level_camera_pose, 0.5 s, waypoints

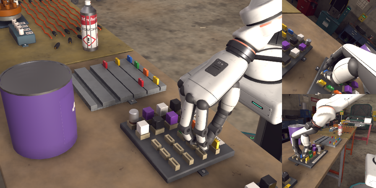R 151 483 605, -5 100 -4, -84 -6 -53, 1, tips 21 56 176, 34 77 178, 9 79 177, -14 60 80, -31 60 72. Base. Camera 532, 1 52 85, 100 -2 0
R538621401495600496416494447001t500500500i500500500m500500500r500500500l500500500 B500500500

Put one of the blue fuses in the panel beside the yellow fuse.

R538623401495600496415493447000t503526489i497486494m499489494l501500500
